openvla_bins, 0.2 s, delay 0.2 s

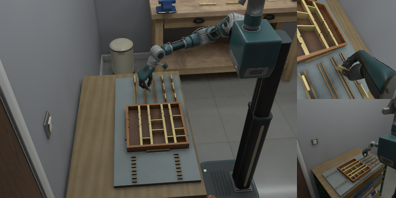R -10 -75 1940, 8 70 71, -83 44 -34, 1, tips 15 38 124, 25 53 126, 6 55 125, -10 41 57, -22 41 51. Base. Camera 2147, -2 -75 -66

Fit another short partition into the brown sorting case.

118 155 98 133 106 104 0 128 128 128 128 128 128 128 128 128 127 129 127 128 128 128 128 128 128
